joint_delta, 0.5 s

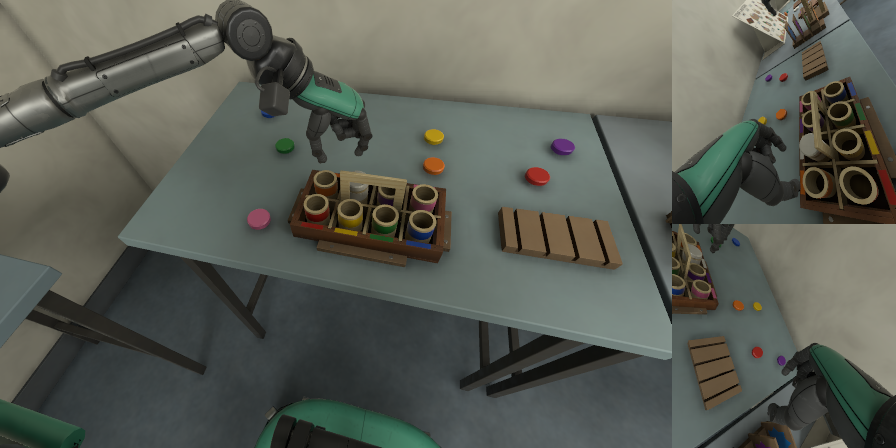R joints 165 77 -147 112 -81 53 172, 519 -320 189, 10 -13 -99, 81 58 1, 30, tips 15 16 124, 15 78 126, 7 44 74, -10 40 66, -21 39 59. L joints 85 54 -74 104 90 -60 -18, 532 122 91, 3 2 -100, -45 89 0, 30, tips 15 -16 124, 15 -78 125, 6 -43 74, -10 -40 66, -21 -39 59. Torso joints 193. Base. Camera 158 20 428, 55 18 -81, 24 -97 -5

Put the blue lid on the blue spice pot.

R499499500500500499500501t500500500i500500500m500500500r500500500l500500500 L493490520319511506354501t500501500i500500500m500500500r500500499l501500500 B500500500
